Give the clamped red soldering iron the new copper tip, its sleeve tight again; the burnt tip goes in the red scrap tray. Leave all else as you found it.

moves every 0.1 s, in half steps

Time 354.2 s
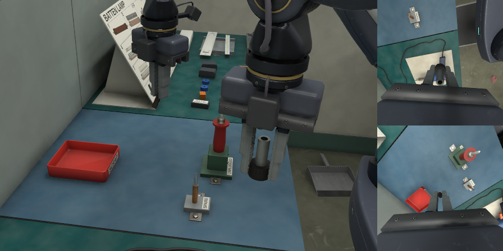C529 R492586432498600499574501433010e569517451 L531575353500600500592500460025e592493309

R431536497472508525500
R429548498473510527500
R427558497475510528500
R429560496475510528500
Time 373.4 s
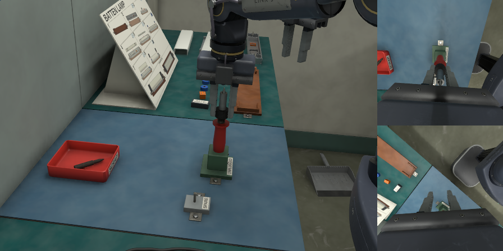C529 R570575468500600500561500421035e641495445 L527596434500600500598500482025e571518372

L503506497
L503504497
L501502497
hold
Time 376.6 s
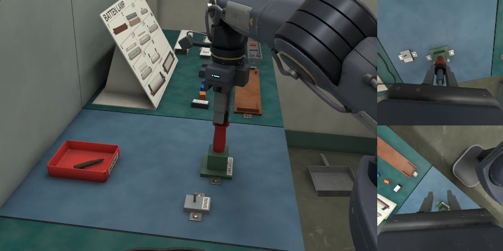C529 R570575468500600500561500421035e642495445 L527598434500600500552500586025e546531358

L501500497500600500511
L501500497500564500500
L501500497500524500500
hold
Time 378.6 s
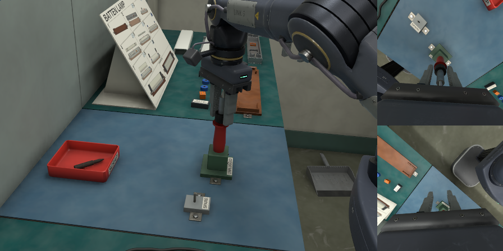C529 R570575468500600500561500421035e642495445 L527599434500600500438500579036e550527360

L502498499500384500500
L501498497500384500500
L503498497498384501500
L503498497498386501500
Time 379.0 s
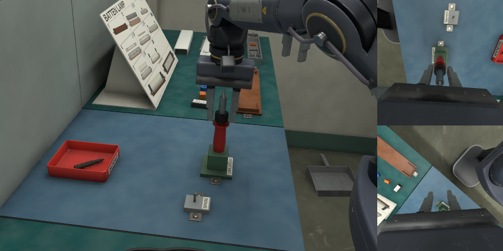C529 R570575468500600500561500421035e642495445 L527599434500600500400500506036e555524362

L502498499500384500500e515492509
L502498499500386500500
L501498497500384500500
L501498497501384502500
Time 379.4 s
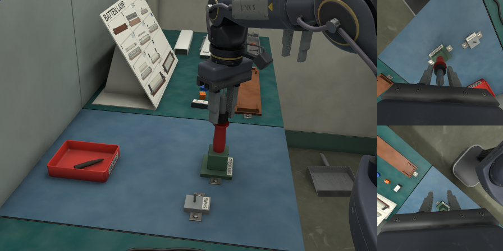C529 R570575468500600500561500421035e642495445 L527599434500600500430500429036e559522365

L501498497501386502500
L502498499500386500500
L501498497500384500500
L501498497500386500500
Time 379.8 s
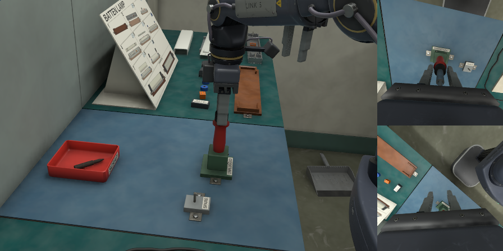C529 R570575468500600500561500421035e642495445 L527599434500600500506500400036e564520368

L503498497500384500500
L502498499500386500500
L502498499501386502500
L501498497501388502500
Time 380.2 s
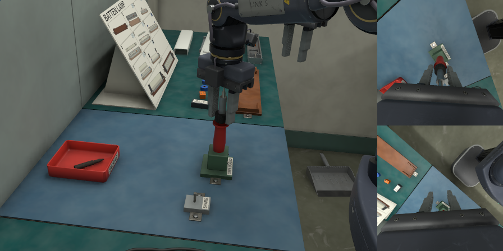C529 R570575468500600500561500421035e642495445 L527598434500600500579500438036e569519371

L501498497500392500464
L501498497500430500500
hold
hold
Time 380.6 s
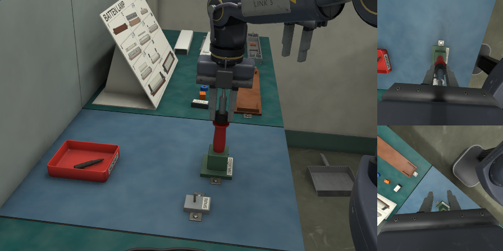C529 R570575468500600500561500421035e642495445 L527598434500600500599500486025e572518373

hold
hold
L501498497500508500500
L501500497500546500500
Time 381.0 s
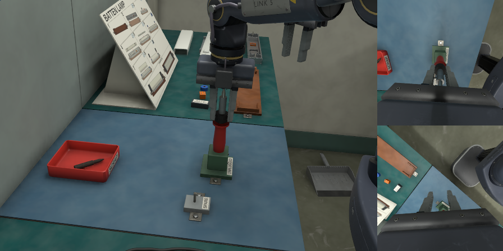C529 R570575468500600500561500421035e642495445 L527598434500600500598500479025e572518373

L501500497500590500500
L501500497502610499500
L501500497502616499500e469506479
L501500497500614500500
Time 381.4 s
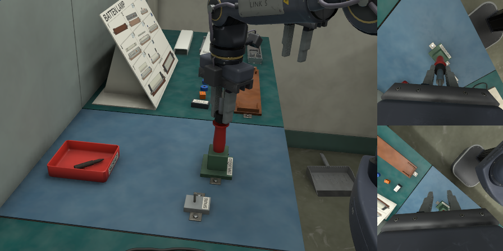C529 R570575468500600500561500421035e642495445 L527598434500600500553500415025e567519370

L503500497500616500500
L503500497500614500500
L503500497500618500500
L503500497500616500500
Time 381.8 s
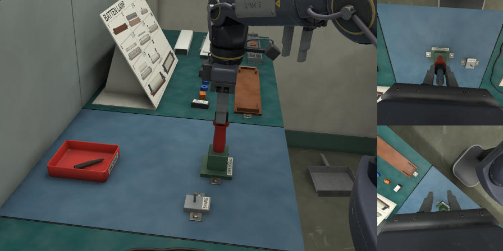C529 R570575468500600500561500421035e642496445 L527598434500600500472500404025e562520366

L503500497500614500500
L503500497500614500500
L503500497500618500500
L503500497500616500500
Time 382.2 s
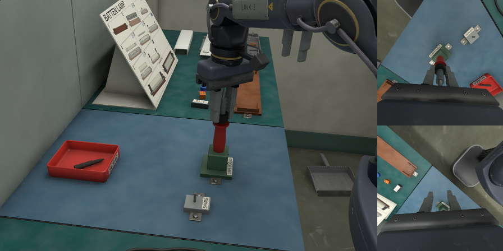C529 R570575468500600500561500421035e642496445 L527598434500600500410500457025e558522364

L503500497500614500500
L503500497500616500500
L503500497500614500500
L501500497500614500500
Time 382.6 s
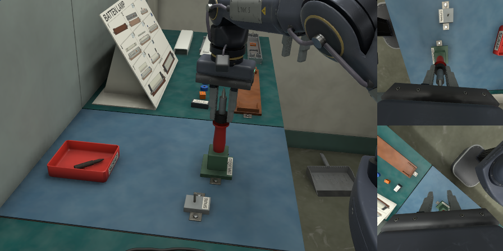C529 R570575468500600500561500421035e642496445 L527598434500600500408500539025e554524361

L501500497500616500500
L501500497500614500500e476520491
L501500497500616500500
L501500497500616500500
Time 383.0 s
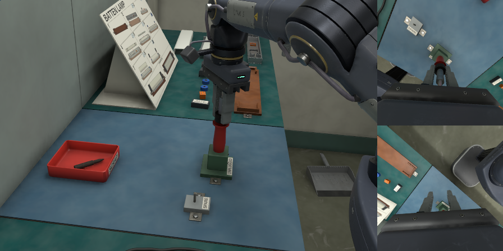C529 R570575468500600500561500421035e642495445 L527598434500600500468500595025e549528360

L501500497500616500500
L501500497500616500500
L501500497500614500500
L501500497500614500500
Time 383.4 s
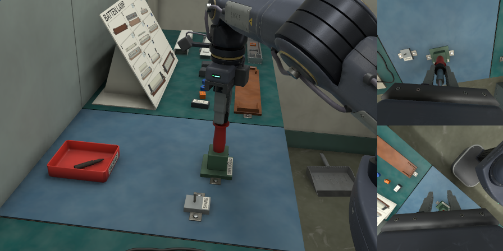C529 R570575468500600500561500421035e642495445 L527599434500600500549500587025e546531358

L501500497500608500511
L501498497500570500500
hold
L501498497500504500500
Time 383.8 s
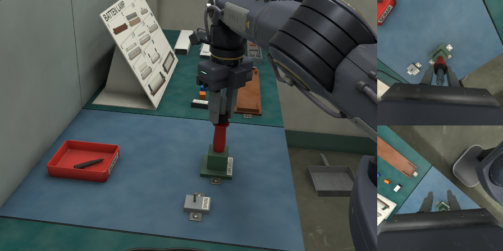C529 R570575468500600500561500421035e642495445 L527599434500600500580500560036e545533358

hold
hold
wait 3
L501500497501454502500e500500500
L501500497501406502500
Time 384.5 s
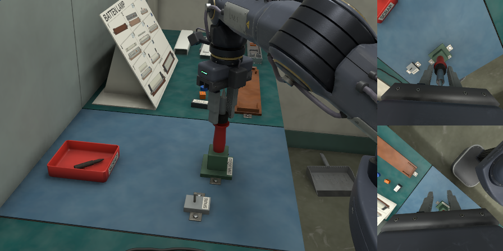C529 R570575468500600500561500421035e642495445 L527599434500600500572500570036e545533358

L501498497500388500500
L504496498500386500500
L504498498500384500500
L501498497500384500500
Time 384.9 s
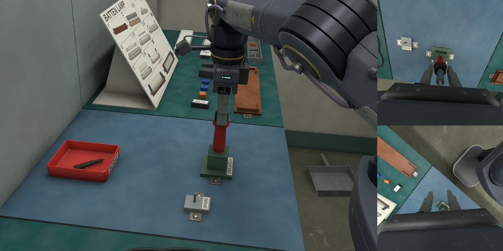C529 R570575468500600500561500421035e642495445 L527599434500600500498500600036e548530359

L501498497500382500500
L502498499500386500500
L502498499500386500500
L501498497500384500500
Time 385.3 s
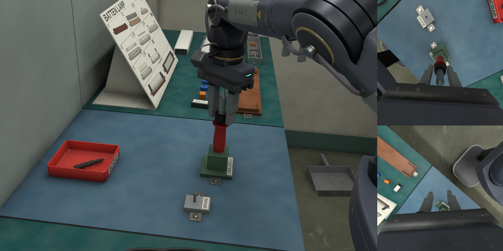C529 R570575468500600500561500421035e642495445 L527599434500600500423500564036e552526361

L501498497500384500500e514490507
L501498497500384500500
L501498497500386500500
L504498498500384500500
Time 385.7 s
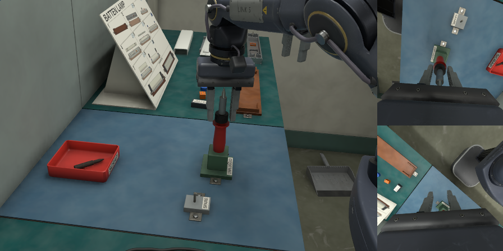C529 R570575468500600500561500421035e642495445 L527599434501600500401501484036e555524362

L504498498498386501500
L501498497498384501500
L501498497500386500500
L501498497501384502500
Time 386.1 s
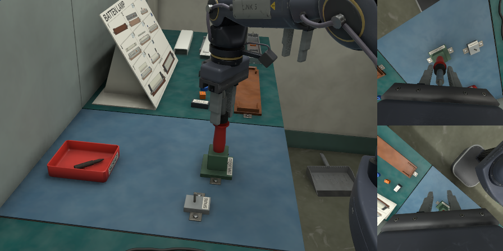C529 R570575468500600500561500421035e642495445 L527599434500600500446500416036e560521365

L502498499501384502500
L502498499500384500500
L501498497500386500500
L501500497500386500500e516496511
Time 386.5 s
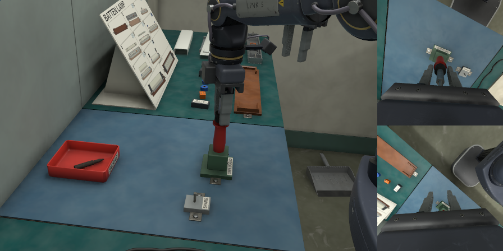C529 R570575468500600500561500421035e642495445 L527599434500600500527500404036e565520369

L503500497500384500500
L501498497500384500500
L502498499501384502500
L502498499501392502464
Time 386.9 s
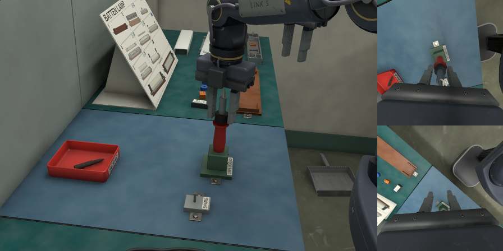C529 R570575468500600500561500421035e642495445 L527599434500600500585500448036e569519371

L503498497500434500500
L501498497500474500500
hold
hold
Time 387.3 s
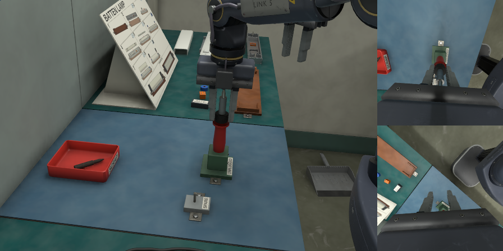C529 R570575468500600500561500421035e642495445 L527599434500600500599500486028e571518373

hold
L501498497500508500500
L501498497500546500500
L501498497500588500500
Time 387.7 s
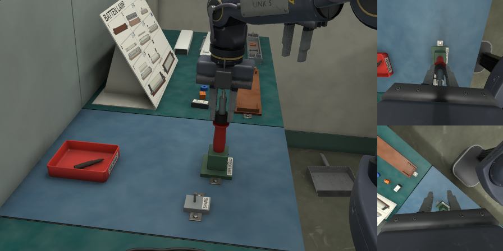C529 R570575468500600500561500421035e642495445 L527599434500600500596500472025e570519372

L501498497500610500500
L501498497500616500500
L501498497500618500500
L501498497500616500500
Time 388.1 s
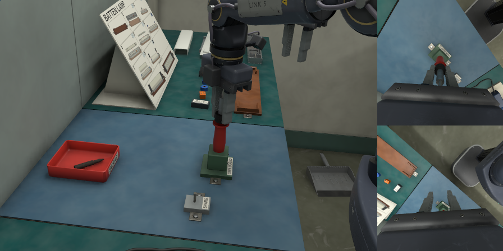C529 R570575468500600500561500421035e642495445 L527599434500600500544500410025e566519369

L501498497502614499500
L501498497500614500500
L501498497500616500500
L501498497500614500500
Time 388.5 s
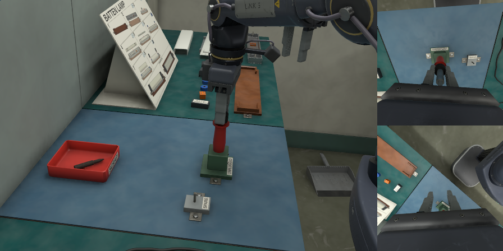C529 R570575468500600500561500421035e642495445 L527599434500600500462500407025e561520366

L501498497500614500500
L501498497500616500500e472516486
L501498497500614500500
L501498497500614500500
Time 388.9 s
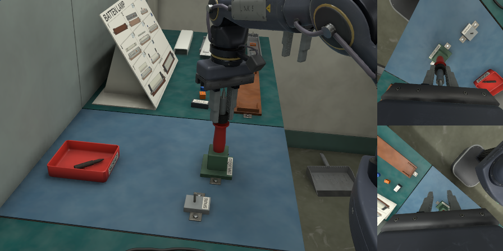C529 R570575468500600500561500421035e642495445 L527599434500600500406500466025e556523363

L501498497500616500500
L501498497500614500500
L501498497500614500500
L501498497500618500500
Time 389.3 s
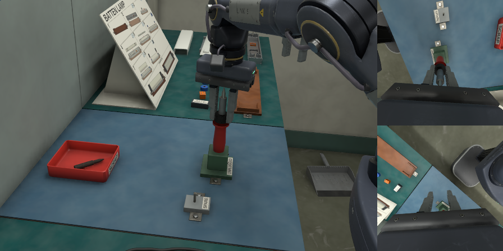C529 R570575468500600500561500421035e642495445 L527599434500600500412500548025e552526361

L501498497500616500500
L501498497500616500500
L501498497500616500500
L501498497500614500500
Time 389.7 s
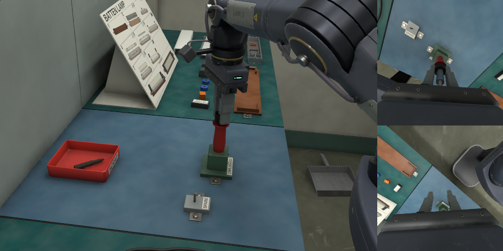C529 R570575468500600500561500421035e642495445 L527599434500600500468500595025e549529359

L503498497500614500500
L503498497500616500500e482520495
L503498497500616500500
L501498497500606500511
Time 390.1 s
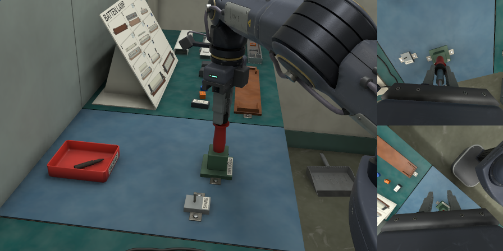C529 R570575468500600500561500421035e642495445 L527599434500600500558500581025e545532358

L501498497500570500500
L501498497500526500500
hold
hold
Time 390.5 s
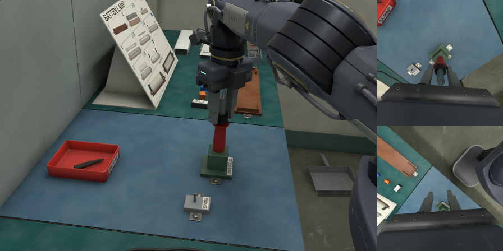C529 R570575468500600500561500421035e642495445 L527599434500600500580500559036e544534358

hold
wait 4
L504500498
hold
hold
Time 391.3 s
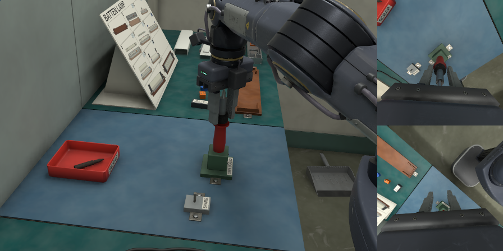C529 R570575468500600500561500421035e642495445 L527599434500600500580500560036e544534358

hold
L501498497500454500500
L501498497500406500500
L502498499500384500500e511488506
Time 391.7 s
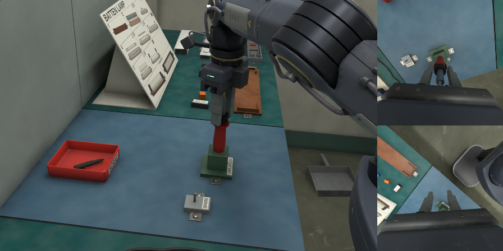C529 R570575468500600500561500421035e642495445 L527599434500600500547500588036e546532358

L502498499500384500500
L501498497501386502500
L501498497501386502500
L504498498500386500500
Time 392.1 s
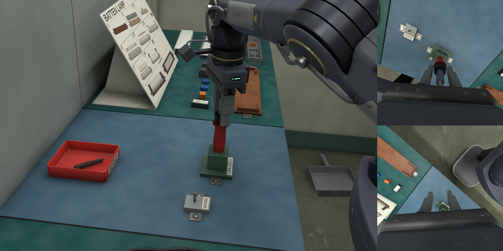C529 R570575468500600500561500421035e642495445 L527599434500600500466500594036e549529359

L501498497500386500500
L501498497500384500500
L503498497500384500500e512492508
L504498498500384500500
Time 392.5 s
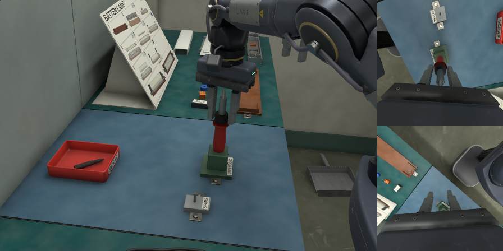C529 R570575468500600500561500421035e642496445 L527599434500600500407500537036e552526361

L501498497500386500500
L501498497500384500500
L501498497500384500500
L502498499500386500500
